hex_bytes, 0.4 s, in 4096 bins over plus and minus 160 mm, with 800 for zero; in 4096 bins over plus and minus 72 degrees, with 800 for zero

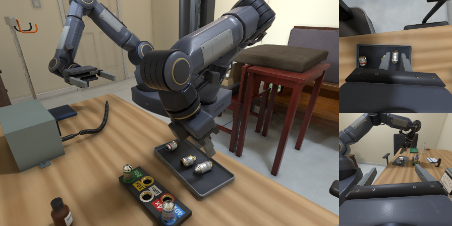R -246 220 695, 83 7 -56, -55 -7 -83, 110. L 80 294 405, 39 89 23, 50 0 -87, 30. Camera 370, -1 45 89, 100 1 0

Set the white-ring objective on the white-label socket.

8008008008008008000007148119BD8008777FDBA0
